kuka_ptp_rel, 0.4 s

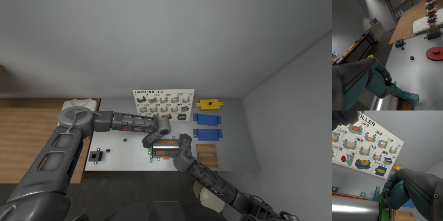R joints -14 26 -51 124 -31 -86 76, 291 -101 967, 1 0 -100, 94 -35 1, 14, tips 10 32 124, 25 57 125, 6 65 125, -10 43 56. L joints 65 19 -112 99 82 -97 -145, 294 107 967, 0 1 -100, 62 -79 -1, 15, tips 19 -31 124, 23 -60 124, 5 -62 125, -10 -43 56. Torso joints 584. Base. Head 0 69. Camera 216 1 1722, 36 0 -93, 0 -100 0

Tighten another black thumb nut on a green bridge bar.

R: PTP_REL {A1 0.04, A2 -0.20, A3 -0.02, A4 -0.08, A5 0.03, A6 -0.03, A7 0.19}
R: GRIP(30.7)
R: SET_thumb({thumb_x -5.3, thumb_y -21.9, thumb_z 3.8})
R: SET_index({index_x 1.9, index_y 15.8, index_z 1.8})
R: SET_middle({middle_x -0.7, middle_y 15.1, middle_z 3.2})
R: SET_ring({ring_x 0.0, ring_y -0.6, ring_z 3.0})
L: PTP_REL {A1 0.08, A2 0.18, A3 -0.06, A4 0.13, A5 -0.02, A6 -0.01, A7 -0.03}
L: GRIP(31.3)
L: SET_thumb({thumb_x 2.5, thumb_y 22.3, thumb_z 3.9})
L: SET_index({index_x 0.8, index_y -14.5, index_z 1.4})
L: SET_middle({middle_x 0.1, middle_y -15.9, middle_z 2.6})
L: SET_ring({ring_x 0.0, ring_y 0.5, ring_z 3.1})
